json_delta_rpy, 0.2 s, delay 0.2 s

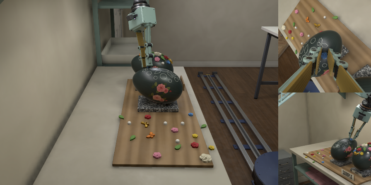R 973 153 1081, -12 44 -89, 58 -69 -42, 19. Base. Camera 965 1257 1446, 4 -90 -43, -100 -4 -1

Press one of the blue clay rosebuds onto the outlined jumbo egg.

{"arm": {"position": {"x": 0.0, "y": 0.6, "z": -1.7}, "grip": 0.06}}
